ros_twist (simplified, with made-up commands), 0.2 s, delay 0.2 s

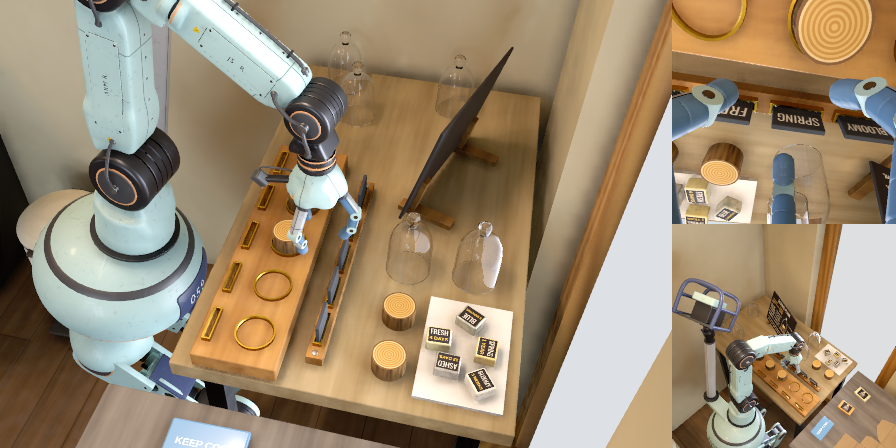R 302 -43 110, 0 1 -100, 34 94 1, 69, tips 0 -43 146, 37 22 146, -37 21 146. Base. Camera 524 -864 1013, -16 67 -72, 97 23 0

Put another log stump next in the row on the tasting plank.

twist: {linear: {x: 0.228, y: -0.098, z: -0.058}, angular: {x: 0.00, y: 0.00, z: 0.00}}
gripper: {position: 0.070}
thumb: {thumb_x: 0.000, thumb_y: 0.000, thumb_z: 0.000}
index: {index_x: 0.000, index_y: 0.000, index_z: 0.000}
middle: {middle_x: 0.000, middle_y: 0.000, middle_z: 0.000}
cmd_vel: {linear: {x: 0.000, y: 0.000}, angular: {z: 0.00}}
